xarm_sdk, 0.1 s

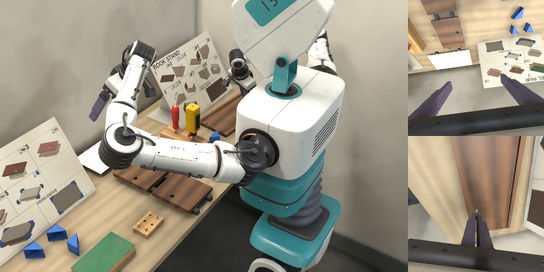R 430 -486 884, -3 -37 -93, 92 -37 12, 5. L 543 200 1183, 57 0 -82, 0 100 0, 128. Base. Camera -360 1035 1947, 45 -67 -59, -83 -56 0
right.set_servo_cartesian([430.4, -486.4, 883.7, 172.7, 20.6, 65.7])
right.set_gripper_position(31)
left.set_servo_cartesian([542.9, 200.1, 1182.5, 180.0, 34.9, -179.8])
left.set_gripper_position(850)
base.move(0.0, 0.0, 0.0)

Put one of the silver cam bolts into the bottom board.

right.set_servo_cartesian([442.3, -537.7, 883.3, 174.8, 25.3, 76.6])
right.set_gripper_position(2)
left.set_servo_cartesian([543.0, 200.3, 1182.0, 179.9, 34.8, -179.8])
